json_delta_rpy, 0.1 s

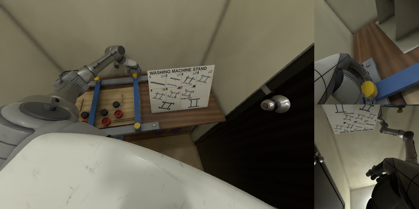R 81 -290 192, 44 -35 82, 52 85 9, 104, tips 9 -10 133, 25 112 135, 7 113 135, -11 113 131. L 673 450 80, -1 0 -100, -62 78 1, 30, tips 15 -27 134, 26 -73 135, 7 -74 136, -11 -46 61. Base. Camera 116 28 718, 49 20 -85, 38 -93 0

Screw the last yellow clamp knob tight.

{"left": {"position": {"x": -0.3, "y": 0.9, "z": 0.3}, "rotation": {"roll": 0.0, "pitch": 0.1, "yaw": 1.1}, "grip": 0.30}}
